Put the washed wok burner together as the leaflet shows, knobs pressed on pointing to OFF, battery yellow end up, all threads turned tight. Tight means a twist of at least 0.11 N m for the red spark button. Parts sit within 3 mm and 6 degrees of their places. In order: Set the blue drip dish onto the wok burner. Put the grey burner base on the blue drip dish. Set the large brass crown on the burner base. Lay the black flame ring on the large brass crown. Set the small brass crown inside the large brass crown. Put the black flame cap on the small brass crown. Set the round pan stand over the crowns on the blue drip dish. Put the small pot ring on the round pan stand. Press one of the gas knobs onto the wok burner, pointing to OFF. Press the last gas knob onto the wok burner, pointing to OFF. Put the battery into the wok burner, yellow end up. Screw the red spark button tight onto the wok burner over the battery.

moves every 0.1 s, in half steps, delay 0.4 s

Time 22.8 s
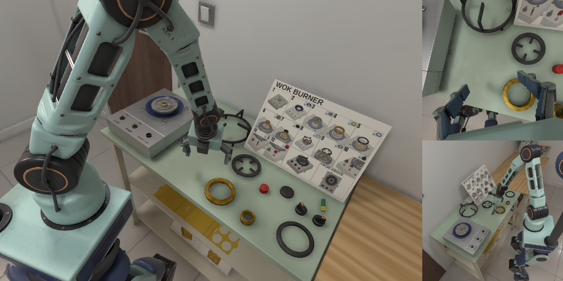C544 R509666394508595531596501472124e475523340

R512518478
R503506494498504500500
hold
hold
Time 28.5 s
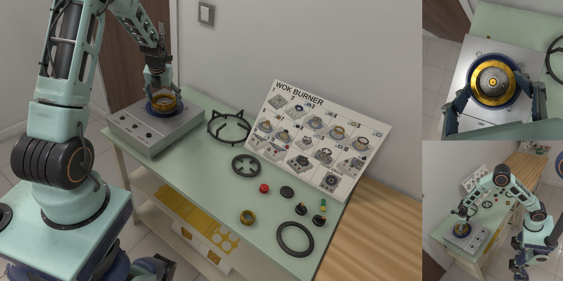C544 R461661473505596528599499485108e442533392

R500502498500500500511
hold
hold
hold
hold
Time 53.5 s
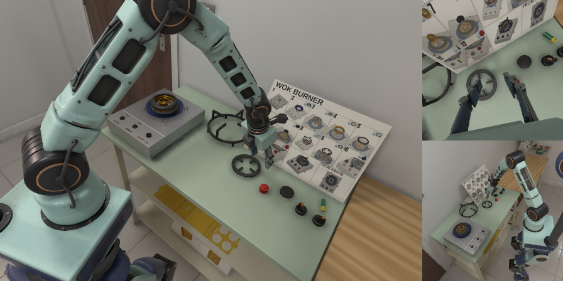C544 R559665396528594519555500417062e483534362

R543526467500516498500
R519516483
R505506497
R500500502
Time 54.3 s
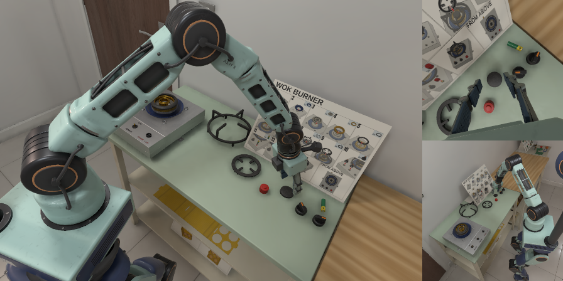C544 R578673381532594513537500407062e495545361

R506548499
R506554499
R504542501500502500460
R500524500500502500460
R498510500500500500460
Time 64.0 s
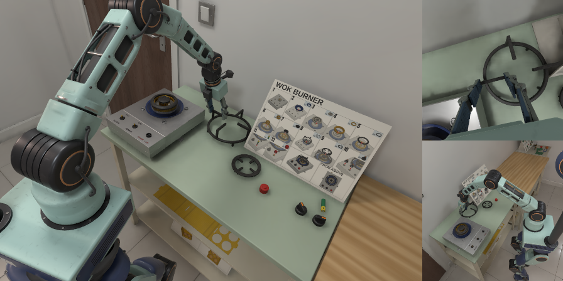C544 R519669471519596522578499437062e461550401

R498444500
R498408502
R487390502
R475386505
R458394506
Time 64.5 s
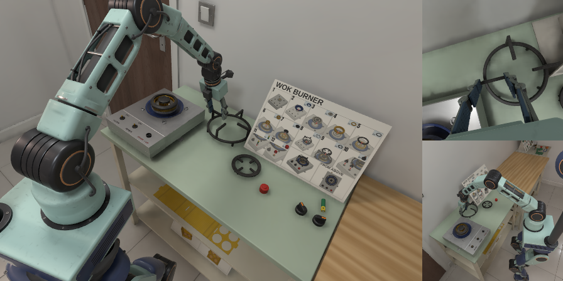C544 R519667471518596523578501437062e460547399

R437412510
R418428513
R403454516
R397474517
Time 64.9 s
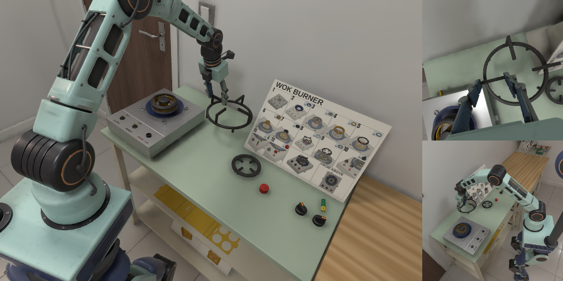C544 R515644472518596523578501437062e453536393

R393490516
R391498518
R391506518
R393506518
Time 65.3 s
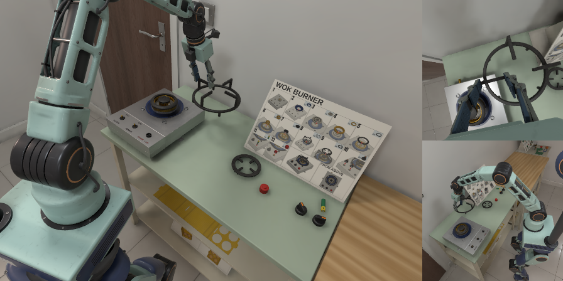C544 R496632475518596523578500437062e441530389

R393510516
R395518517
R406534515
R420546511
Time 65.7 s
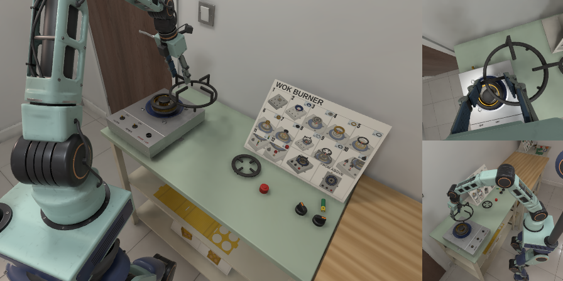C544 R472632479519596523578500437062e430528388

R454542506
R484528501
R500512498
R500502498
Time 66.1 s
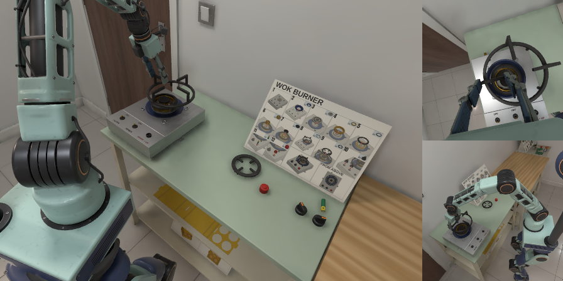C544 R451639483519596523578500437062e421531391

hold
R500498500
hold
hold
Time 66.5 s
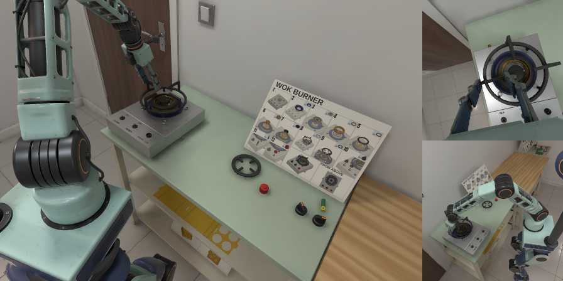C544 R447645484518596523578500437062e420533393

hold
R500494498497500495500
hold
R500502498
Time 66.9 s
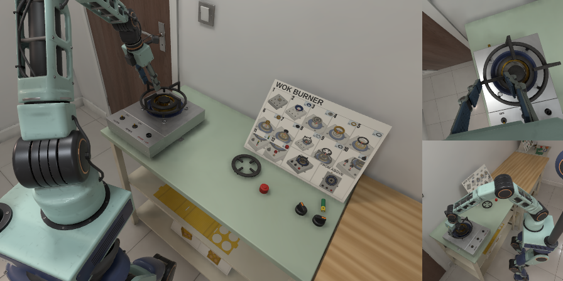C544 R447645484518596523578500437062e420533393

R503512496
R503518496
R500518498
R500516498499500496500
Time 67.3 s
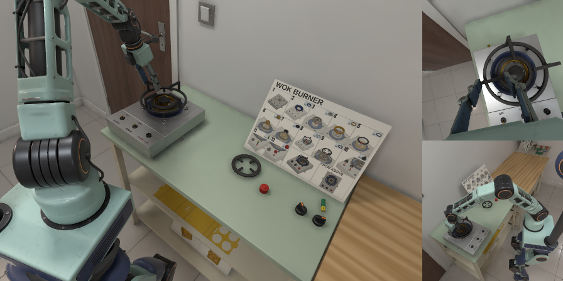C544 R447645484519596522578499437062e419534394

R500516498
R500510498
R500502500
hold
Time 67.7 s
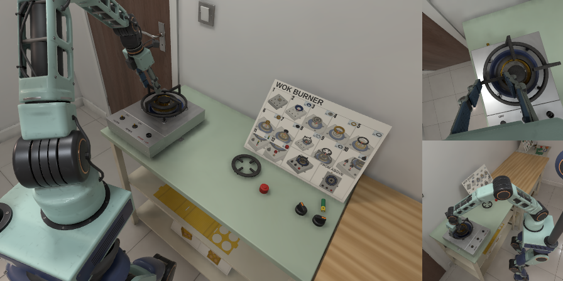C544 R448650483520596522578499437062e419535395

hold
R500502498500500500510
R500502498500500500508
hold
hold
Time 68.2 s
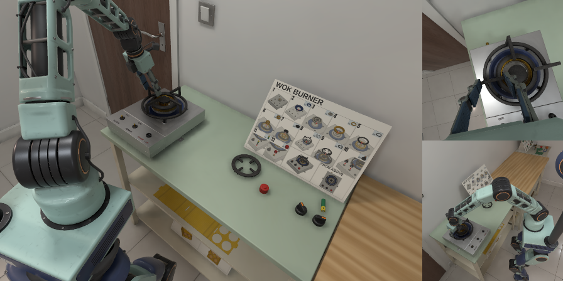C544 R448652483520595522578498437062e419536396

hold
hold
R502476498
R509454494500500500540
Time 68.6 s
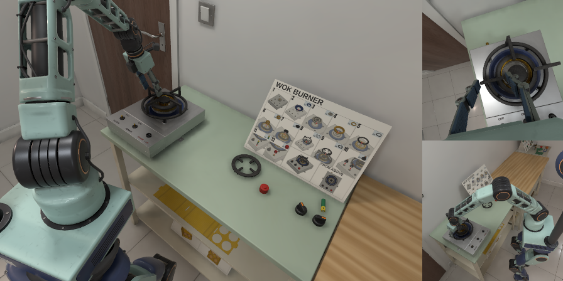C544 R448652483520595522578499437070e419536396

R540456471500496500540
R571476448500494500540
R584490441502494500540
R585498437500496500532
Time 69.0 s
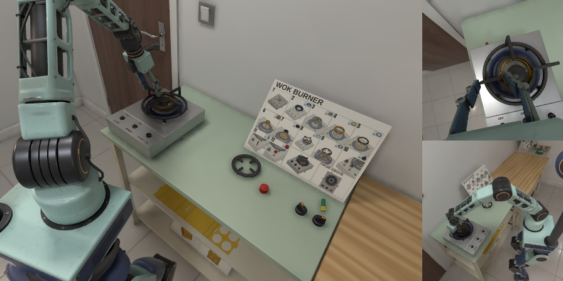C544 R448648483520595522578498437071e419534394

R585504437500496500500
R587508437500496498500
R587510437500496498500
R585510439500496500500
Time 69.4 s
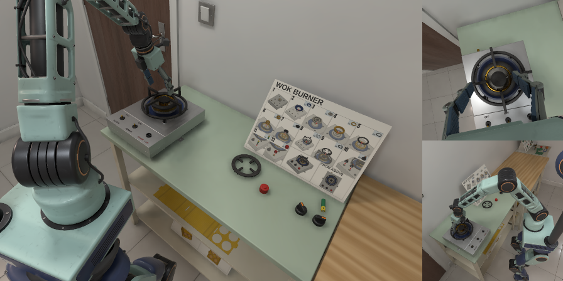C544 R463644472519595524580499440111e429526385

R585510437500496500500
R585510437500496500500
R585510439500496498500
R585510437500496498500
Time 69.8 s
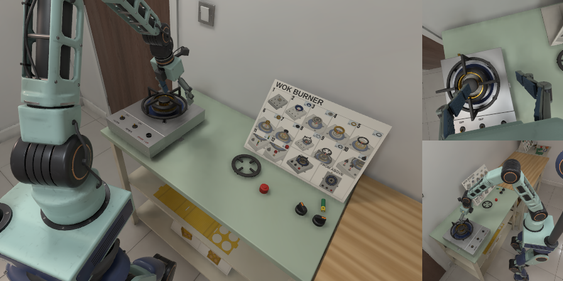C544 R479645460519595525582499443123e436523380

R585510437500494500500
R585510437500494500500
R585512437
R585514437500496498500
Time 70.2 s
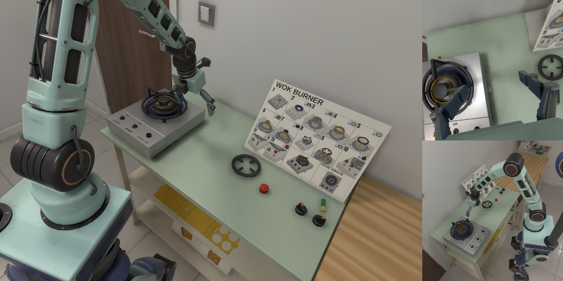C544 R500648444518595526584499446129e450522373

R585518439500494498500
R585526439500494500500
R578536442502496500500
R574548443502496498500
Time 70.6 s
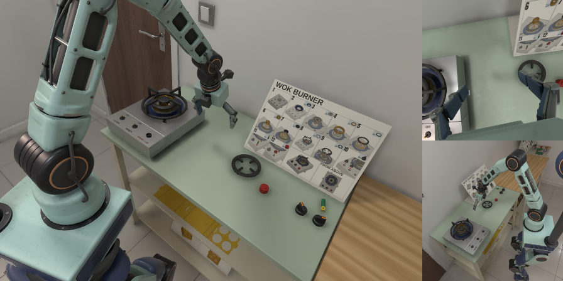C544 R519650430517595527586499449129e463523366

R562564453500494498500
R549576465500494498500
R530572479500496498500
R514554490500498498500
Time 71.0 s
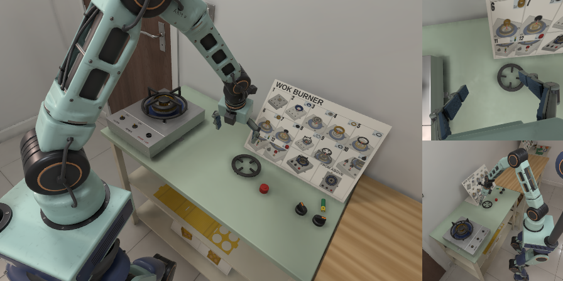C544 R537657417516594529588500453129e478529359

R500528498
R500510498500500500500
hold
hold
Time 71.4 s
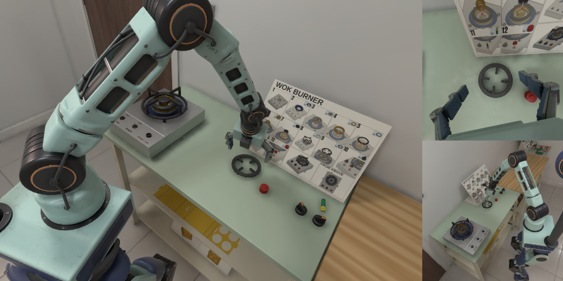C544 R546672410515594530590500457129e491538357

hold
R502522502
R503546505
R501552504
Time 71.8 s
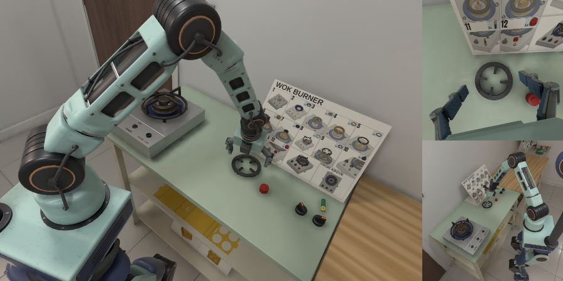C544 R546674410515594530590500457129e491539357

R500542502500502500460
R500524500502502500460
R500508500502500500460
R500500498500500500460
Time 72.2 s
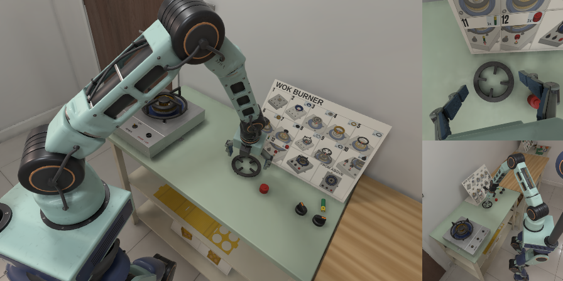C544 R546681410515594530590500457129e496544358

R502502498498500498490
R502502500500500498490
R502502500500500500490
hold
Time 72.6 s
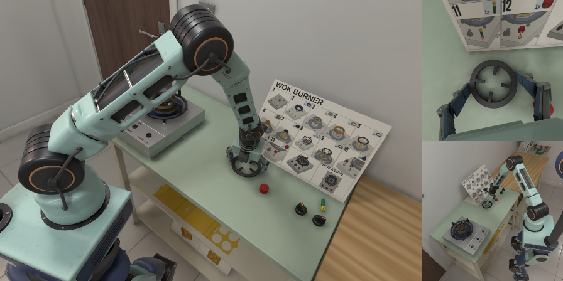C544 R546685411514594531590501457116e498547358

hold
hold
R500476500
R498446502e464460505
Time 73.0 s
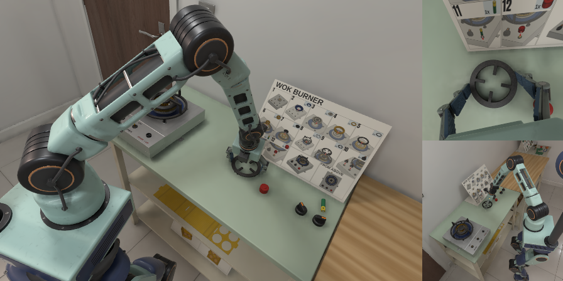C544 R546685411514594531590501457115e498547357

R486416510500498498500
R472402519500494500500
R458404531500494500500
R440418546500494500500
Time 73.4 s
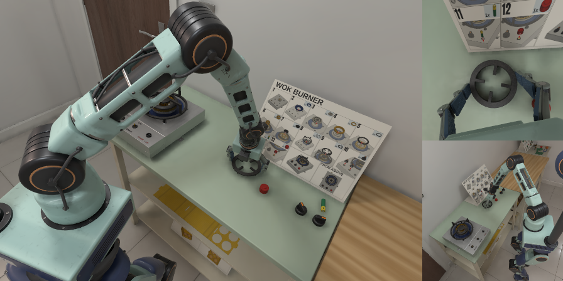C544 R546680411515594531590500456115e494543358

R428436556498494500500
R422448557500494502500
R417458560500494502500
R417466564500494500500
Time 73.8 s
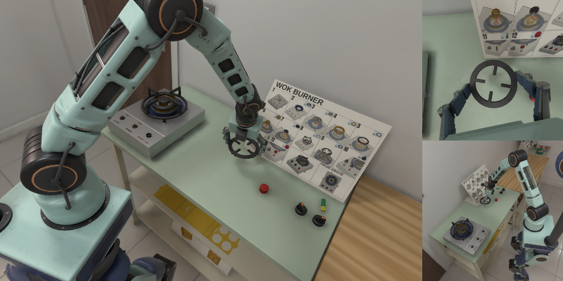C544 R537660417514594532592500460115e479530359

R412472565500494500500
R414474565502494500500
R412474565502494502500
R412476565500496502500
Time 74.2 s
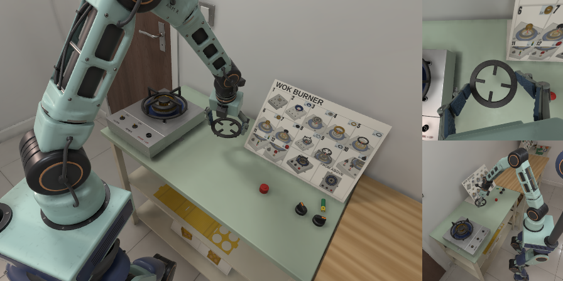C544 R522651429513594532593499464115e469525362

R413476563500496500500
R412476565502494500500
R412476565502494502500
R415480563500496502500
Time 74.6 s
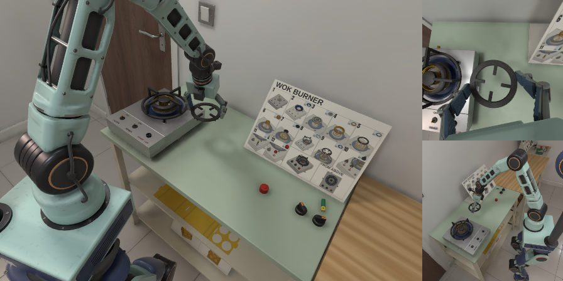C544 R503646443511594532595500467115e457521367

R412484565500494500500
R412490565502494500500
R417504562502494500500
R427520553502494500500
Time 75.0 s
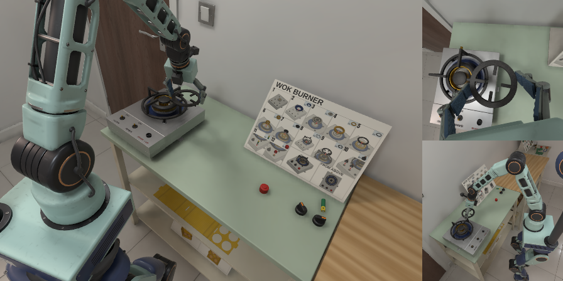C544 R481641459510594532596500471115e445521373

R455528532
R484526511
R500516500502498502500
hold
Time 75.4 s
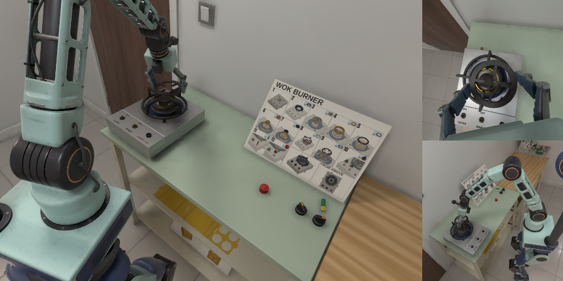C544 R465641471509594533597500475115e440523379

R500500498
R500500500
hold
hold
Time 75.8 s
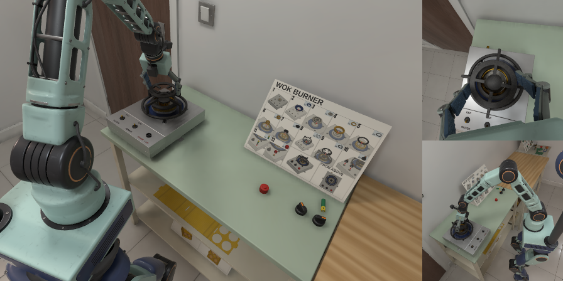C544 R461646474507594534597501476115e439526383

hold
hold
hold
R500510500498500500500
R500522500
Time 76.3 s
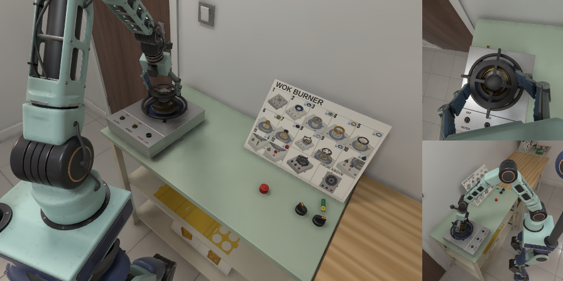C544 R461646474507594534597501476115e439526383

R500526500
R500522498
R500512498
hold
hold
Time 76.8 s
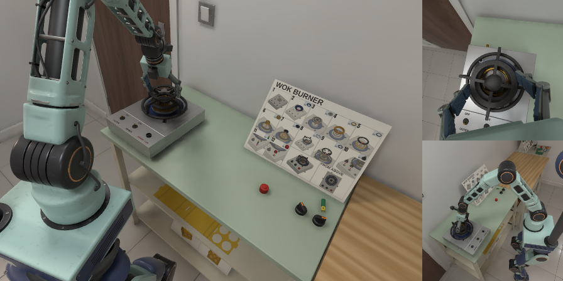C544 R462650474508594533597500476115e439527386

R498502500500500500510
R498502500500500500509
hold
hold
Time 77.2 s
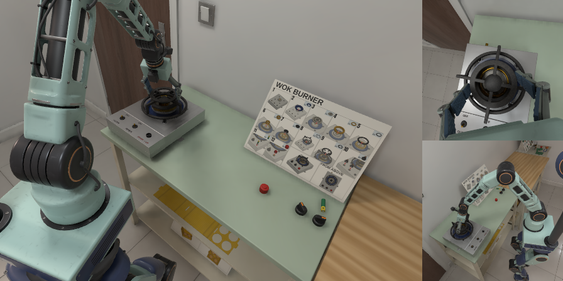C544 R462651474508594533597500476115e439528386

hold
hold
R502474500
R507448495498498500460
R530438473498494500460
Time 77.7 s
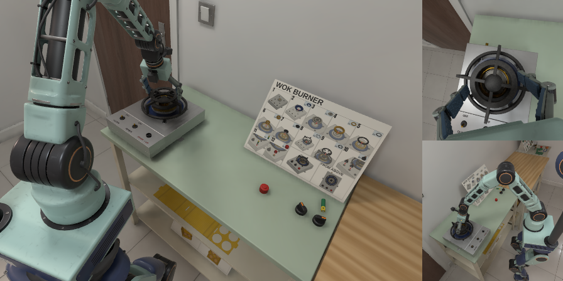C544 R461652474508594533597500476124e439528387

R554448451496490501460
R575466437496490501460
R580488432496490501460
R581504428496492501460
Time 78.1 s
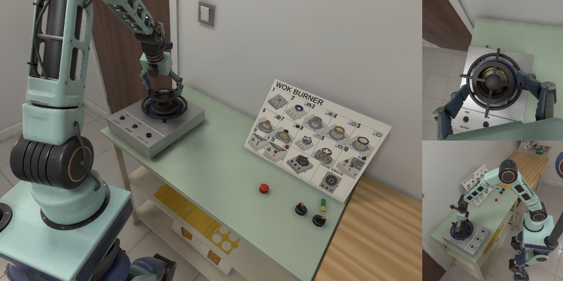C544 R464643472508594532598500478118e440524381

R583512428496492499460
R583516428496492499463
R582518430496492499500
R582520430496494499500
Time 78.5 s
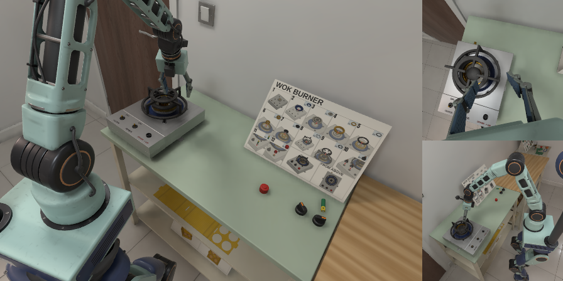C544 R481639457504595530599500485063e448520371

R580520430496494499500
R581520428496492499500
R580518430496492499500
R582518430496492499500
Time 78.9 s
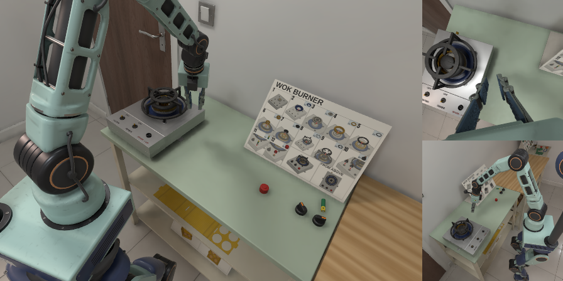C544 R499643441503596528600500491027e457520365

R581518428496492499500
R580518430496494499500
R580520430496494499500
R580520430496492499500
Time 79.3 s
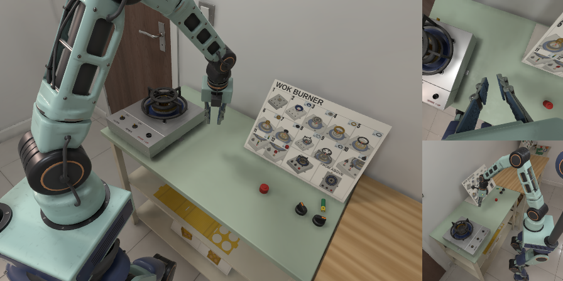C544 R514646427501596526600500497027e464522362

R581518428496492499500
R581518428496494499500
R580518430496494499500
R580518430498492498500
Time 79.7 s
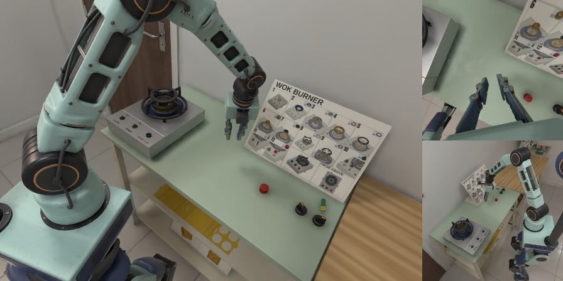C544 R534651410499597524600500503027e477527356

R581520428498492498500
R581520428496492499500
R580520430496494499500
R580520430496494497500e546550484
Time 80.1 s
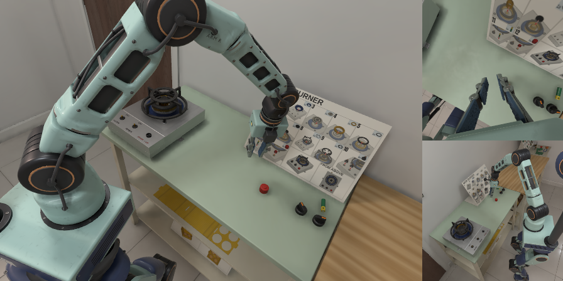C544 R552655394498598522600500509027e488534351

R580522430496492497500
R578524433496492497500
R576528433496492499500
R559530448498494500500
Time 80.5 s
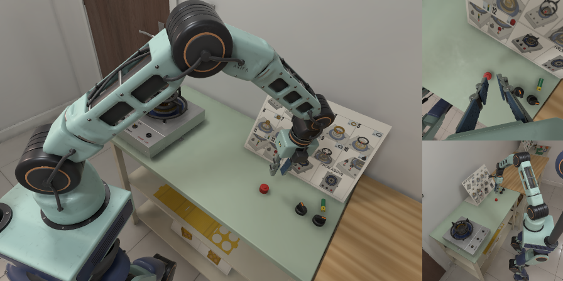C544 R568659380497598520599500514027e497542347

R539530467498496498500
R519518483
R507506495
hold
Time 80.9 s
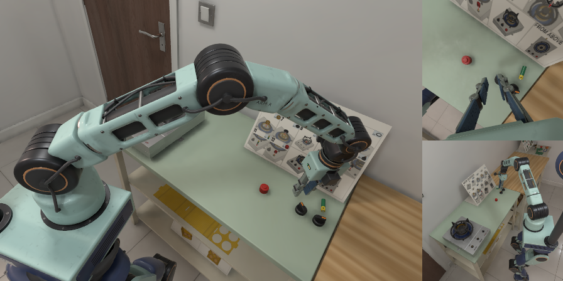C544 R585665364495598517598501521027e509560341

hold
hold
R500526502500502500500
R501550504500504500500
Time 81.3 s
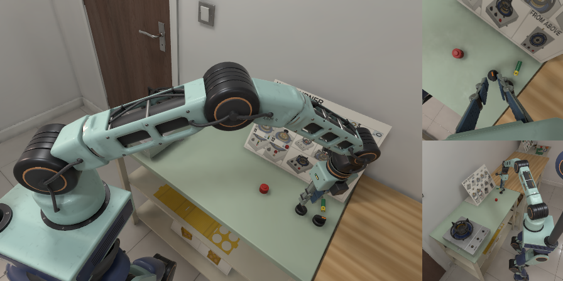C544 R588668362496598517598500522027e511563340

R501556504
R502544502500502500474
R500524500
R500508500
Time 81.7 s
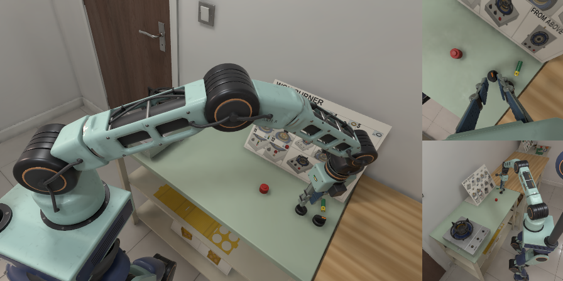C544 R588673362496598517598500520027e512566341

hold
hold
hold
R496476501
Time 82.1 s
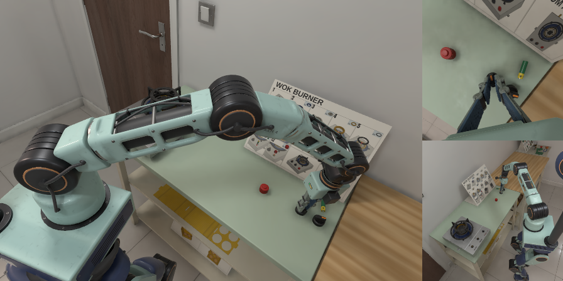C544 R588679363497598517598500519012e513569341

R487454506500504500500
R457450522500510500500
R425460541500514500500
R409470550500514500500
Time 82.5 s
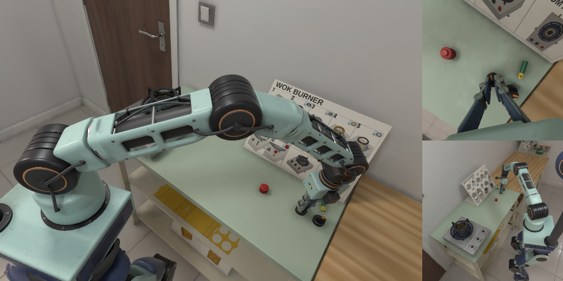C544 R588678363497598517598500519011e513567341

R407478552500514502500
R405486549500514502500
R405488549500514502500
R405488551502514502500
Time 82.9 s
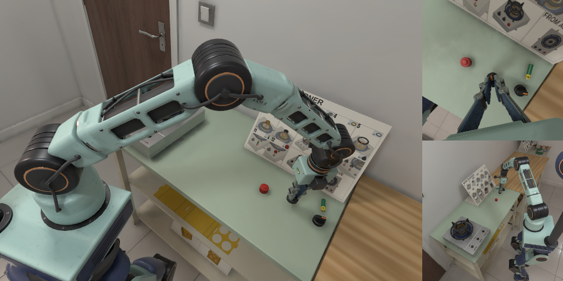C544 R576669369499598517599499511011e506554343

R407490552502512502500
R405492551500512502500
R405490551500514502500
R407490552500514502500
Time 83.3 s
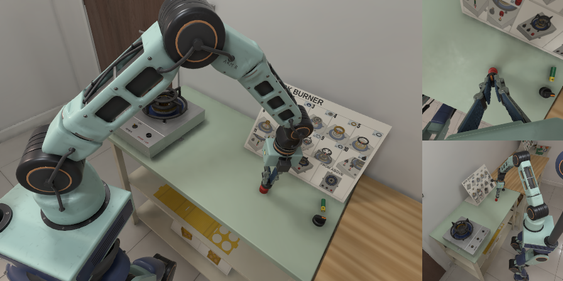C544 R553665382501598517600499499011e491536350

R407490552502512502500
R404490553502512502500
R404488553500512502500
R404490553500514500500
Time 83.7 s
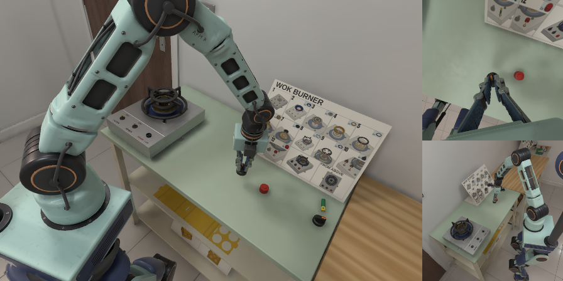C544 R532663393503599517599499489011e478528355

R405490549502514500500
R405490549502512502500
R405490551500512502500
R405490551500514502500
